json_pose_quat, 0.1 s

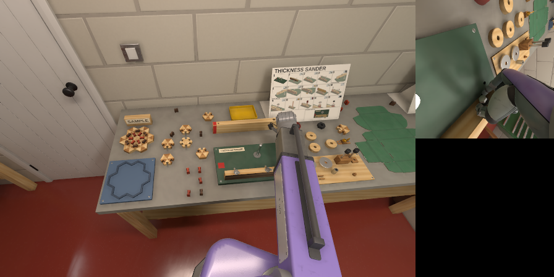R 556 14 45, -65 11 -75, 37 -81 -45, 6, tips 15 29 122, 15 68 123, 7 32 74, -8 28 69, -17 31 59. Base. Camera 26 196 829, 57 20 -80, 33 -94 0
{"arm": {"position": [0.556, 0.014, 0.045], "rotation": [0.156, -0.898, -0.263, 0.315], "gripper": 0.006, "thumb": [0.015, 0.029, 0.122], "index": [0.015, 0.068, 0.123], "middle": [0.007, 0.032, 0.074], "ring": [-0.008, 0.028, 0.069], "little": [-0.017, 0.031, 0.059]}, "base": [0.000, 0.000, 0.000]}

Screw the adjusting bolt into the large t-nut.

{"arm": {"position": [0.558, 0.012, 0.046], "rotation": [0.247, -0.867, -0.281, 0.329], "gripper": 0.011, "thumb": [0.015, 0.025, 0.122], "index": [0.015, 0.069, 0.123], "middle": [0.006, 0.035, 0.082], "ring": [-0.008, 0.028, 0.072], "little": [-0.017, 0.031, 0.065]}}
